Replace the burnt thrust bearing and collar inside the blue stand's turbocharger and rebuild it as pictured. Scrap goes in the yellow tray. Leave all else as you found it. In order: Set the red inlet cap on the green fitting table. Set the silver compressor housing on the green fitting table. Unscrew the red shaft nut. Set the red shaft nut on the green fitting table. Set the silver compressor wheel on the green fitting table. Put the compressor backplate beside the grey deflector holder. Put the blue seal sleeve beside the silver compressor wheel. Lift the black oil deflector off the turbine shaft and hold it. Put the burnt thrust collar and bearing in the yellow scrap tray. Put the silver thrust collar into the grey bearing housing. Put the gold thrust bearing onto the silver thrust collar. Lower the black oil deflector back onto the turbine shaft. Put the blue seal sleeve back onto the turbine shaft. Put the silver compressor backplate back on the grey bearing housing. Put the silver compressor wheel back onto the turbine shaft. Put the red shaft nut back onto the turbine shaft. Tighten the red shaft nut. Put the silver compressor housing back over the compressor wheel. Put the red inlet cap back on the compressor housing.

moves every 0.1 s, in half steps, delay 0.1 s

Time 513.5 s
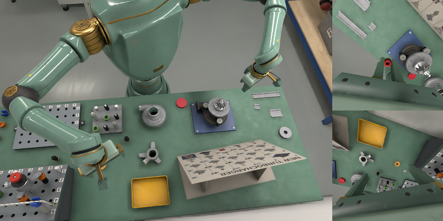C566 R450689279500600500418500442110e390646319 L591714368499600501418500442018e602646438

L517608510
L509606507
L504606505
L501594502
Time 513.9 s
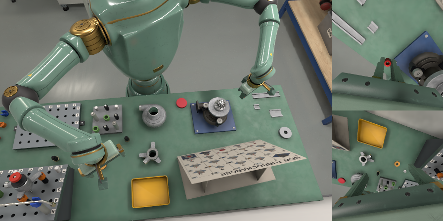C566 R450689279500600500418500442110e390646319 L595740371499600501418500442018e601661438

L497574499
L497554499
L497534499
L500518500
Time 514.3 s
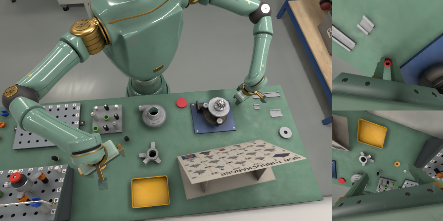C566 R450689279500600500418500442110e390646319 L596754371500600501418500442018e600667436

L500506500
hold
hold
L500502500500500500511
L500500500
